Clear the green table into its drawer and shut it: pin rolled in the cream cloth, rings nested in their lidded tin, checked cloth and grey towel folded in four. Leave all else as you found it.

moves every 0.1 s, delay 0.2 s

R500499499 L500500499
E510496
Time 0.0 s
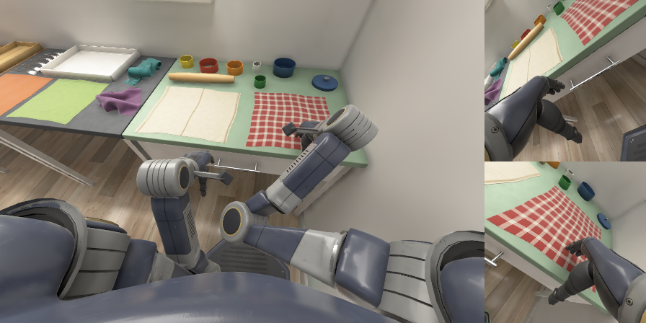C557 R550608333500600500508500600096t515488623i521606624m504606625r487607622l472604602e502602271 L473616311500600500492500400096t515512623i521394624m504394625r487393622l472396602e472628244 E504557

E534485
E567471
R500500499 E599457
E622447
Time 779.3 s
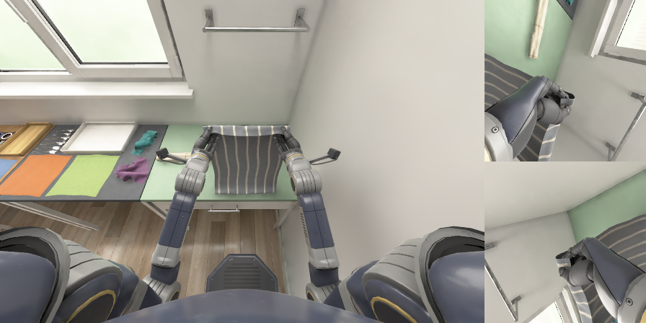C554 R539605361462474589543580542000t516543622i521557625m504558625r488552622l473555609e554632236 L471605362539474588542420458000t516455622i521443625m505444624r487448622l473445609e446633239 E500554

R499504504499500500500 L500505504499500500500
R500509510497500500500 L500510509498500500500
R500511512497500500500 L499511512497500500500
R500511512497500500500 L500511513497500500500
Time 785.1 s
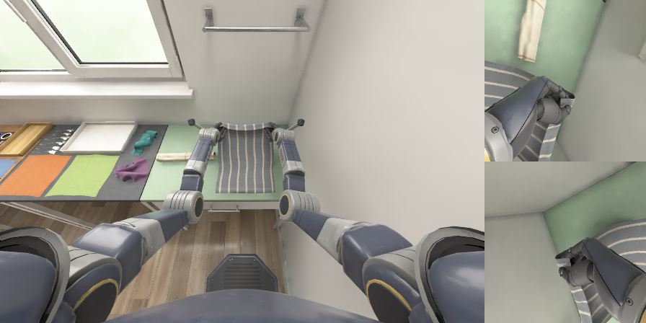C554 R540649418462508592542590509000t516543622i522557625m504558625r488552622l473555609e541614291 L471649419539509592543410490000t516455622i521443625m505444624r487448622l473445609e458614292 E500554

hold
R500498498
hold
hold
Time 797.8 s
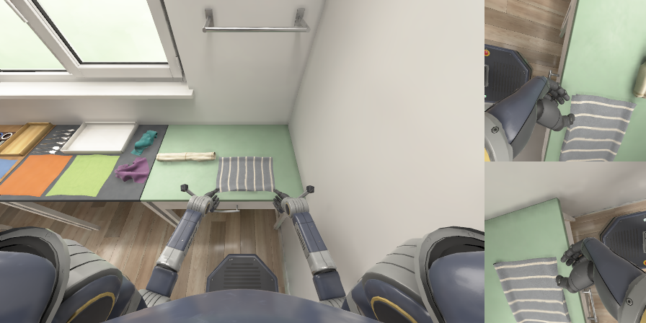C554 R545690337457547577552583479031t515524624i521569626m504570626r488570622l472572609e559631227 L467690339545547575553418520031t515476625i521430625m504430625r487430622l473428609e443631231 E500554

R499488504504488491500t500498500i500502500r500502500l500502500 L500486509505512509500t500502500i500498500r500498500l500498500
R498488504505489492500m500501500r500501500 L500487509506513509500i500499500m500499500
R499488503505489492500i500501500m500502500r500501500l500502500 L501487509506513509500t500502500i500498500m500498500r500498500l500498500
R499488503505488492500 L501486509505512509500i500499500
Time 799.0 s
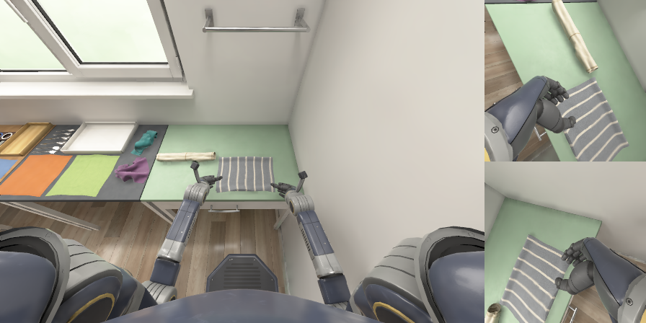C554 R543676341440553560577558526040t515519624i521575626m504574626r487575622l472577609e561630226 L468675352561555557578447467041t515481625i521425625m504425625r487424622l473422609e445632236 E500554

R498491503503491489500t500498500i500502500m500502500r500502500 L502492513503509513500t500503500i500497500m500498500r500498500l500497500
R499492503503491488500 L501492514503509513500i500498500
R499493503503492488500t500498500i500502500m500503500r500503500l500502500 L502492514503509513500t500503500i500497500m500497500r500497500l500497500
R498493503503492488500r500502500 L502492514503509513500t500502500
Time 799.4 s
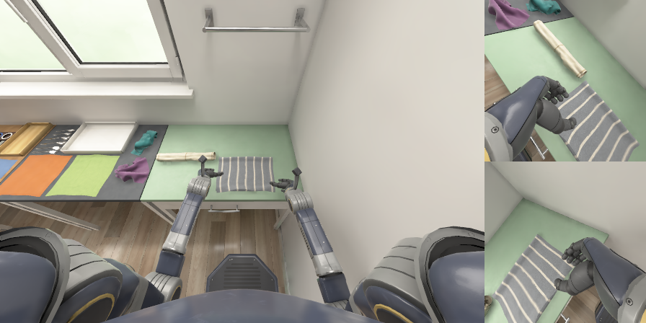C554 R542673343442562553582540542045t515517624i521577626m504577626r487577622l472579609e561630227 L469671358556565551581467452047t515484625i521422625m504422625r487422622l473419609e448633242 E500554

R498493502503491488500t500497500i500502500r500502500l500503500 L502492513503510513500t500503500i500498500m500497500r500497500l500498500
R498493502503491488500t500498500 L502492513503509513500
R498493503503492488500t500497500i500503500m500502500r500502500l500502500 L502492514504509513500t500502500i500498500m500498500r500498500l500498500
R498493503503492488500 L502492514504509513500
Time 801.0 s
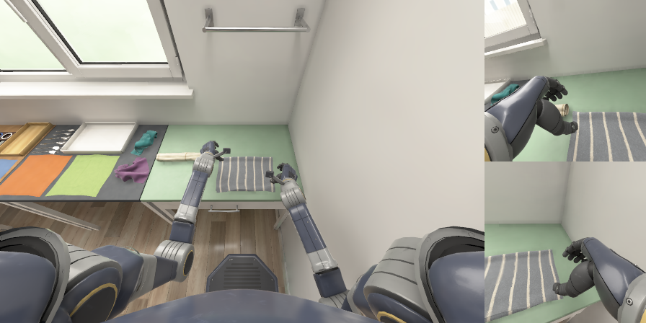C554 R541663349473587541553478582062t515509624i521585626m504586626r487586622l472588609e561631230 L471662382528587539535529411063t515492625i521414625m504414625r487414622l473411609e452631261 E500554

R499496502502491489500m500501500r500501500l500501500 L501497511504513509500t500501500r500498500
R499496503502490488500 L501497511503513509500
R499497503502490488500t500498500i500502500m500502500r500502500l500501500 L501497512503513509500t500502500i500499500m500499500l500499500
R498497503502491489500 L501498511503513509500
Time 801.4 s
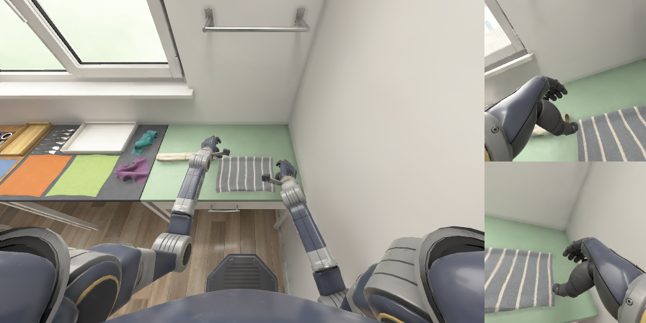C554 R541662350481590540539469587064t515507624i521586626m504586626r487587622l472589609e561631230 L472661387525589539516536408065t515493625i521413625m504413625r487412622l473411609e451630264 E500554

R499497502502491489500m500502500l500501499 L501498511504514509500i500499500m500498500r500499500l500498499
R499497502502491489500 L500497511504514509500
R499497502502491489500t500498500i500501500m500502500r500501500l500503499 L500497511503513510500t500501500i500499500r500499500
R499497502501491489500 L501497511503513510500
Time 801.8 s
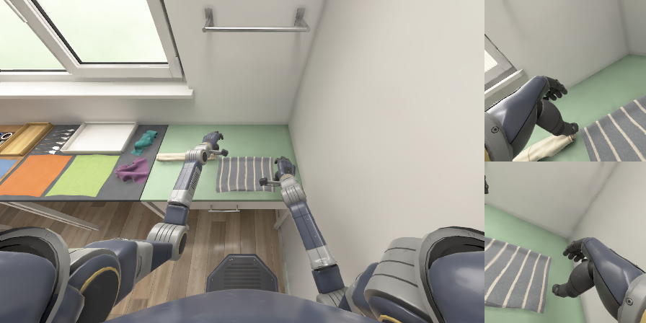C554 R541661352492591541517461590067t515506624i521588626m504588626r487589622l473588610e560631231 L472661393520590539489541410068t515495625i521412625m503411625r487411622l473409608e445627273 E500554

R499497502501491489500 L501497510503512509500
R499498501501494493500 L500498505502507505500
R500499500501498498500 L500499500501503501500
L501499498
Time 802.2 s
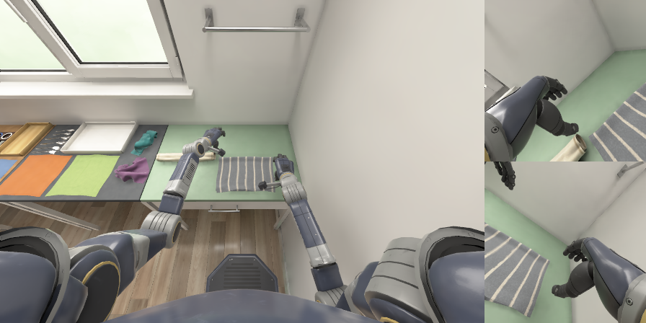C554 R541660353501591542501458591070t515504624i521589626m504590626r487589622l472592608e559632232 L472660397515591539469542415069t515495625i521411626m503411625r487411622l473408608e441624279 E500554

R500499498
hold
hold
Lt505498500i500496499m501499500
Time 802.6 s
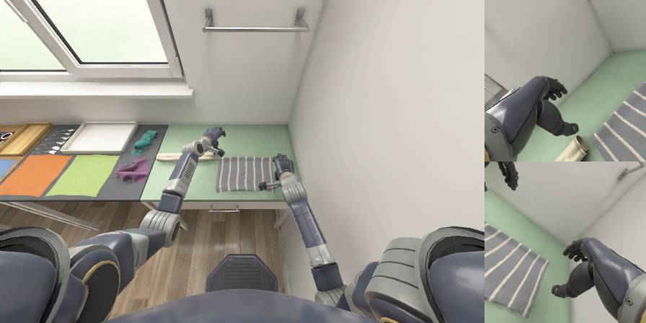C554 R541660354501591542500458591070t515504624i521589626m504590626r487589622l472592608e559632232 L472660397515591540469542415069t515495625i521411626m503411625r487411622l473408608e441624279 E500554

Lt532481499i501485497m500489501r500495500l499499500
Lt553455486i503466488m500468498r499483499l497494498
L500499499t550433468i504458479m500448485r498466492l493483491
Lt517425455i504466479m501456482r496454478l491477485
Lt488440460i502484488m501474484r496465479l490474478
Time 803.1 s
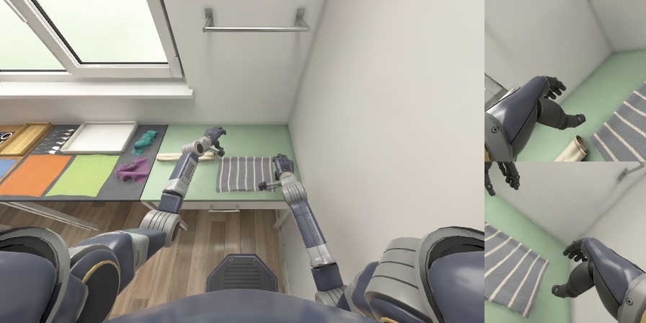C554 R541660354501591542501458591070t515504624i521589626m504590626r487589622l472592608e559632232 L472660397515591540469542415065t559467619i523386619m504388626r486399622l471404607e441624279 E500554

Lt481466477i501490490m500490491r498481485l493482483
Lt491490493i499498499m500497497l497490489
Lt497507507i494521517m499521513r500507506l499499499
Lt495522513i491554529m499569516r502546521l502521516
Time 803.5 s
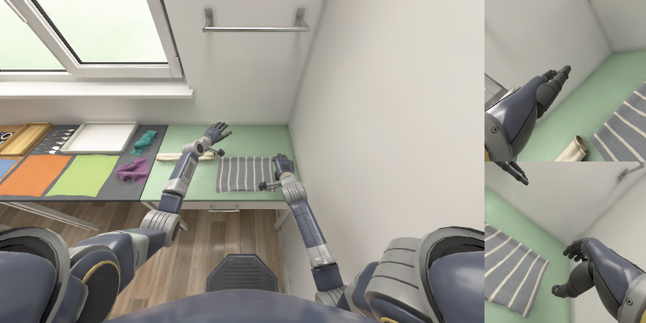C554 R541660354501591542501458591070t515504624i521589626m504590626r487589622l472592608e559632232 L472660397515591540469542415026t560397573i526360600m504352607r483357600l460377586e441624279 E500554

Lt484535513i492581522m501597483r505589504l510563517
Lt471543503i497566508m503577455r507588464l517580485
Lt471537495i500538498m502535454r506553447l513559460
Lt480525496i501512498m501507477l510522460
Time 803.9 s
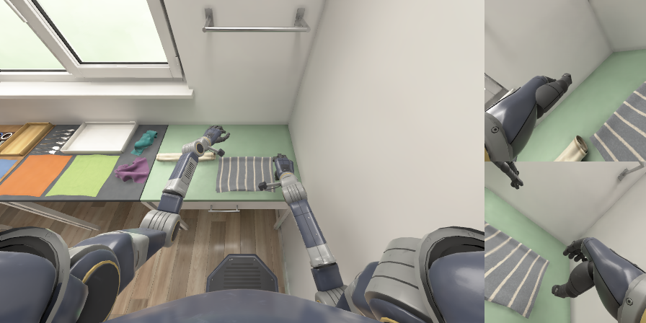C554 R541660354501591542501458591070t515504624i521589626m504590626r487589622l472592608e559632232 L472660397515591540469542415000t548423588i516424629m504440610r486428615l467421605e441624279 E500554

Lt491511497i500504499l503502482
Lt496503497r500500496l501500494
Rt505502501i500504499 Lt497502497i500503499
Rt532520499i501518496m500510500r500505500 Li500503499
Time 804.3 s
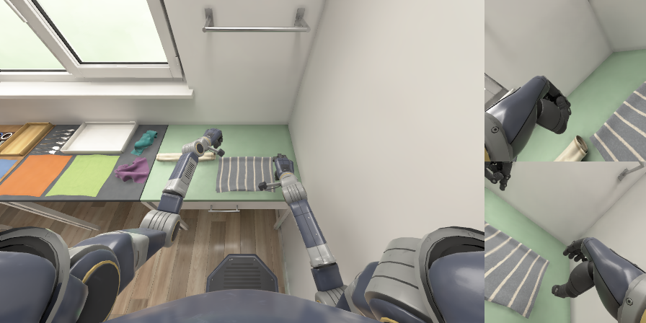C554 R541660354501591542501458591070t515504624i521589626m504590626r487589622l472592608e559632232 L472660397515591540469542415000t524454583i517448626m506456575r490460567l478462561e441624279 E500554

Rt553545487i502531490m500532497r499517499l498505498 Li500503499
Rt550567468i504541480m500552485r498532493l493518490
Rt517575455i504533479m501545482r496546478l490525483
Rt489559461m501526484r496536479l490526479
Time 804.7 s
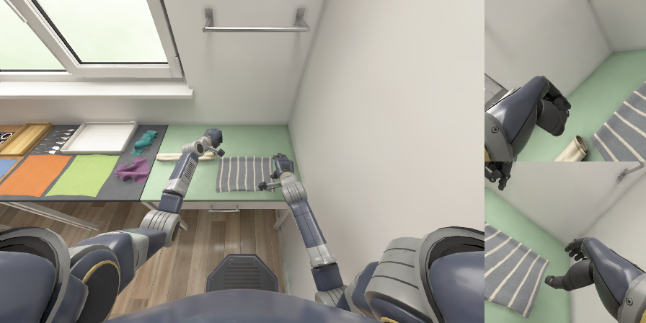C554 R541660354501591542501458591065t558532620i523613619m504612625r487601622l471594608e559632232 L472660397515591540469542415000t521456580i517451625m506457574r490459566l478462559e441624279 E500554

Rt481534477i501508492m501510491
Rt492510492i499500501m500503497r499505495l497508491
Rt497495505i494478518m499479513r500494505l499502497
Rt495479513i491444528m499431517r502450521l502480512
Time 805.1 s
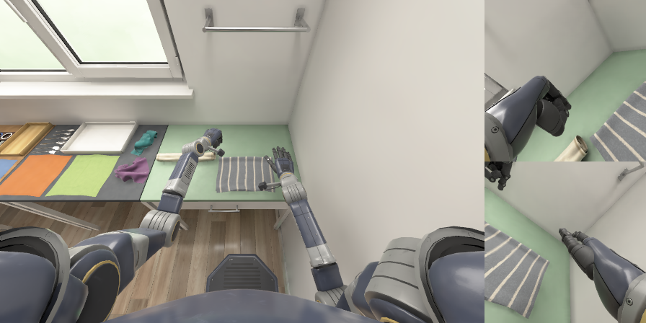C554 R541660354501591542501458591028t562600576i526639601m504648607r482643600l462619590e559632232 L472660397515591540469542415000t521456580i517452625m506457574r490459566l478462559e441624279 E500554

Rt484466513i492421521m501402484r506409501l510440511
Rt471457503i497433506m503423455r507411462l515423482
Rt470462494m502465455r505449451l512444460
Rt479474493m501493478r502487468l509478464
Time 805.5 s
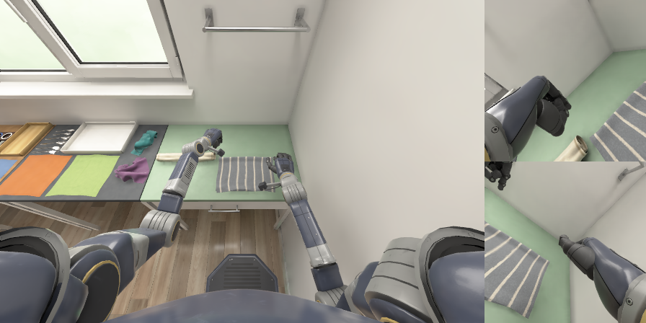C554 R541660354501591542501458591000t548577588i516572629m504560610r487569614l468577604e559632232 L472660397515591540469542415000t521456580i517452625m506457574r490459566l478462559e441624279 E500554

Rt491489498m500499493l504498482
Rt497498498i501497499r500500494l501500493
R500501499t499499498i500497499 L500501499
R500506499t499499499e502507502 L500505499e498506501
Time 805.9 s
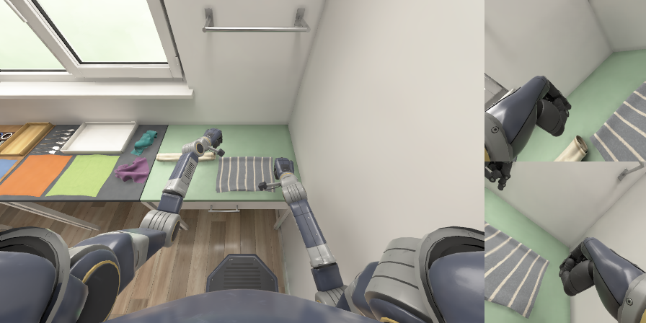C554 R541660354501591542501458591000t523545583i517550625m506544575r490540570l478538562e559632232 L472660397515591540469542415000t521456580i517452625m506457574r490459566l478462559e441624279 E500554

R500513499t498499498e502514502 L500512499e498513501
R500519499e500519501 L500519499e499518501
R500524499e499520500 L500523499e500519501
R500524499e500521501 L500523499e500520501
